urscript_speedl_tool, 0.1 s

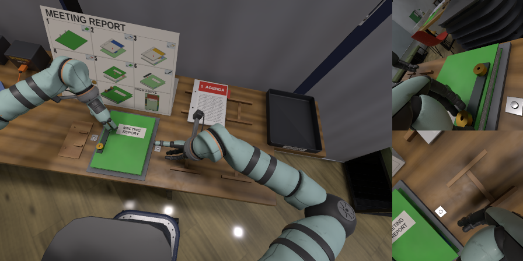R -35 562 191, -93 34 12, 34 94 -4, 81, tips 13 -10 103, 18 89 104, 3 90 105. L -237 634 297, 0 100 0, -74 0 68, 26, tips 12 -20 105, 18 -58 105, 3 -58 105. Base. Camera 679, 11 90 42, 99 -12 0

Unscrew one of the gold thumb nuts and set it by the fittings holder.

speedl(in_tool([0.000, 0.000, 0.000, 0.00, 0.00, 0.00]), a=5) # right
rq_move(0) # right
set_thumb([0.000, 0.000, 0.000]) # right
set_index([0.000, 0.000, 0.000]) # right
set_middle([0.000, 0.000, 0.000]) # right
speedl(in_tool([-0.005, 0.009, -0.003, 0.01, 0.01, 2.02]), a=5) # left
rq_move(175) # left
set_thumb([0.000, 0.000, 0.000]) # left
set_index([0.000, 0.000, 0.000]) # left
set_middle([0.000, 0.000, 0.000]) # left
set_base([0.000, 0.000, 0.00])
